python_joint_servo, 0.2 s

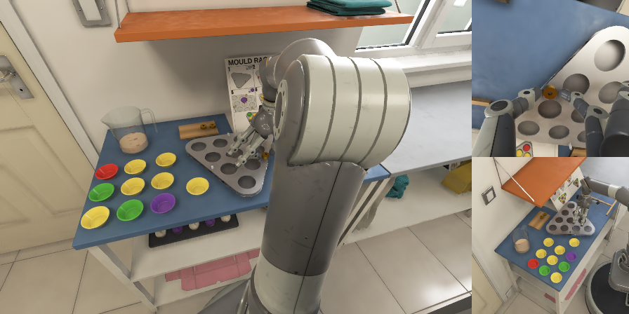R joints 54 7 20 104 -25 83 -140, 441 -267 809, 0 2 -100, 12 99 2, 33, tips 0 -29 176, 30 125 157, 0 27 179, -30 124 157. Torso joints 423. Base. Head -31 42. Camera 12 113 1299, 63 -38 -67, -52 -86 0
arm.servo_j([0.941, 0.131, 0.348, 1.811, -0.442, 1.442, -2.450])
arm.gripper.move(0.033)
arm.move_thumb(0.000, -0.029, 0.176)
arm.move_index(0.030, 0.125, 0.157)
arm.move_middle(0.000, 0.027, 0.179)
arm.move_ring(-0.030, 0.124, 0.157)
torso.move(0.423)
base.move(0.000, 0.000, 0.000)
head.move(-0.542, 0.737)

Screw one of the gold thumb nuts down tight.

arm.servo_j([0.949, 0.134, 0.360, 1.808, -0.450, 1.447, -2.678])
arm.gripper.move(0.023)
arm.move_thumb(0.000, -0.024, 0.176)
arm.move_index(0.030, 0.124, 0.158)
arm.move_middle(0.000, 0.021, 0.179)
head.move(-0.540, 0.737)
